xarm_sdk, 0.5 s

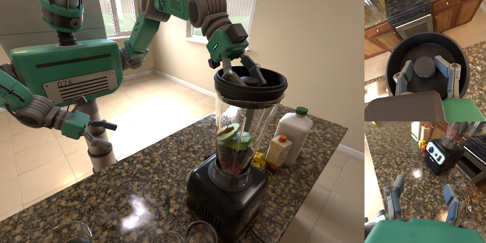R 462 -41 1169, 51 72 -47, 82 -58 0, 85. L 786 183 1387, 76 -10 -64, -13 -99 0, 54. Base. Camera 975 -179 1537, -63 55 -54, 65 76 1
right.set_servo_cartesian([461.5, -41.1, 1168.9, -179.7, -62.0, 54.6])
right.set_gripper_position(622)
left.set_servo_cartesian([786.0, 182.6, 1386.7, -179.8, -49.9, -7.8])
left.set_gripper_position(396)
base.move(0.0, 0.0, 0.0)

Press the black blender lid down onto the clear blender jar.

right.set_servo_cartesian([464.3, -39.6, 1167.9, -179.6, -61.8, 54.4])
right.set_gripper_position(618)
left.set_servo_cartesian([767.0, 186.3, 1424.4, -179.8, -48.0, -8.4])
left.set_gripper_position(444)
base.move(-0.4, 0.0, 0.0)
